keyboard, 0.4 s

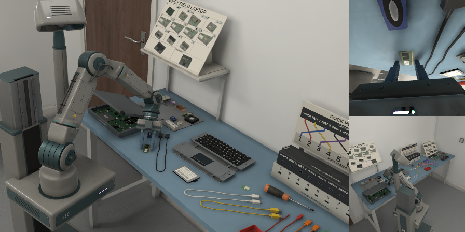R -46 997 1502, -6 80 -60, 100 1 -9, 37. Base. Camera 1013, 4 48 87, 100 -8 0

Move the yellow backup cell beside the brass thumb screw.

> d4 r38 w6 i2 l1
